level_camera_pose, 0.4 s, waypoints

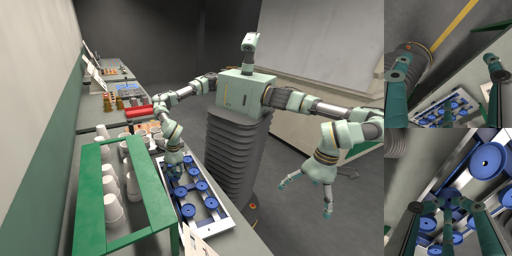R -72 622 641, 0 100 0, 86 0 52, 16, tips 0 -16 147, 13 8 147, -14 8 147. L 410 488 420, 0 100 0, 18 0 -98, 142, tips 0 82 147, 71 -41 147, -71 -41 147. Base. Camera 708, 1 49 87, 100 -2 0
R482655410500600500586500552016t500500500i500500500m500500500 L602622355500600500518500402142t500500500i500500500m500500500 B500500500

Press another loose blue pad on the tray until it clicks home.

R482661411501600500586500552016m501500501 L603622355
